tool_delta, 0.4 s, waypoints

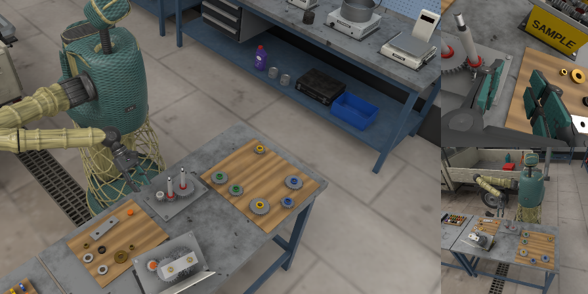R -265 1306 1023, 53 71 -47, -67 1 -74, 42. Base. Camera 1455, 3 72 69, 100 -5 0

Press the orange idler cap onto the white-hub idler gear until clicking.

R445568556500501500500 B500500500
